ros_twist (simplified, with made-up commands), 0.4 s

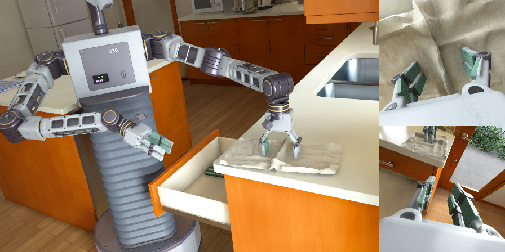R 582 150 948, 58 69 -44, 77 -64 0, 41. L 742 525 926, 2 -2 -100, -60 -80 0, 91. Camera 1808 94 1546, -91 12 -39, 19 97 -14

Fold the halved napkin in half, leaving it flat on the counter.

right_twist: {linear: {x: 0.000, y: 0.000, z: 0.000}, angular: {x: 0.00, y: 0.00, z: 0.00}}
right_gripper: {position: 0.041}
left_twist: {linear: {x: -0.001, y: 0.002, z: 0.009}, angular: {x: -0.02, y: 0.00, z: -0.01}}
left_gripper: {position: 0.071}
